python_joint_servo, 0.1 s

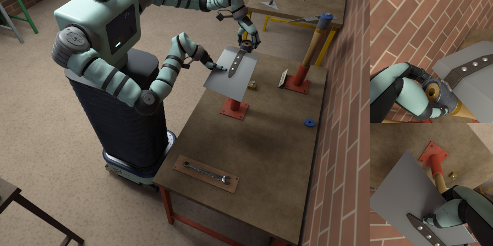R joints 64 12 -61 104 37 -103 -38, 507 89 998, 100 -8 -4, 1 58 -81, 0, tips 13 36 105, 20 45 105, 3 45 105. L joints 58 51 -26 106 86 -106 66, 558 201 1056, 4 0 -100, -97 25 -4, 41, tips 13 -11 104, 18 -65 105, 4 -64 105. Torso joints 258. Base. Camera 720 -701 1657, -29 55 -78, 90 43 -3
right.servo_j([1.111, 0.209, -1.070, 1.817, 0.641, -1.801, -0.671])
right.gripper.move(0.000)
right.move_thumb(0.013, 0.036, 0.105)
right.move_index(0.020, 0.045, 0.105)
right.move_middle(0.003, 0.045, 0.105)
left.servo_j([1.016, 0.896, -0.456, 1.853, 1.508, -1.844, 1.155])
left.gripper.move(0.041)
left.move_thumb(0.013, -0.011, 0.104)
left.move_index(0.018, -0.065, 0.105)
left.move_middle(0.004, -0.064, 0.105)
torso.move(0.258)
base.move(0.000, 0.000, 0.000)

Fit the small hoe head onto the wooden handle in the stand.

right.servo_j([1.109, 0.212, -1.071, 1.819, 0.641, -1.800, -0.671])
right.move_thumb(0.012, 0.036, 0.104)
right.move_index(0.018, 0.047, 0.105)
right.move_middle(0.003, 0.047, 0.105)
left.servo_j([0.998, 0.889, -0.457, 1.850, 1.486, -1.826, 1.141])
left.gripper.move(0.026)
left.move_thumb(0.018, -0.053, 0.089)
left.move_index(0.017, -0.037, 0.096)
left.move_middle(0.005, -0.049, 0.099)
